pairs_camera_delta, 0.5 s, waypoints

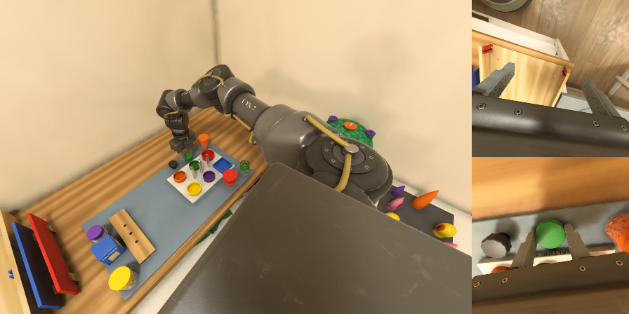R -231 -8 858, 0 67 74, 58 -60 55, 46. L -508 473 75, 0 67 74, -58 60 -55, 110. Base. Head -54 48. Camera 1455, 0 -67 -74

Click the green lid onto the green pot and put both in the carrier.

R: position x=+38 y=-44 z=-67 rotation rx=+0.0 ry=+0.0 rz=+0.1 grip=-13 | L: position x=+0 y=+0 z=+0 | base forward=+0 left=+0 turn_left=+0.0
